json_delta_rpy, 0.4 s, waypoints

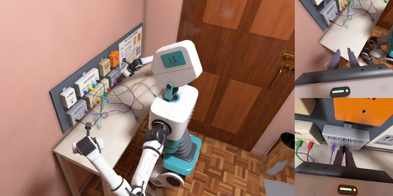R 589 -268 124, 63 1 -77, 2 -100 -1, 12. L 330 419 234, 38 -45 -81, -77 -64 0, 31. Base. Camera -147 877 1117, 29 -70 -66, -90 -43 6

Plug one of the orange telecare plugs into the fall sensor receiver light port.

{"right": {"rotation": {"roll": -0.3, "pitch": -0.5, "yaw": 0.6}, "grip": 0.24}, "left": {"position": {"x": 1.3, "y": -0.3, "z": 0.1}}}
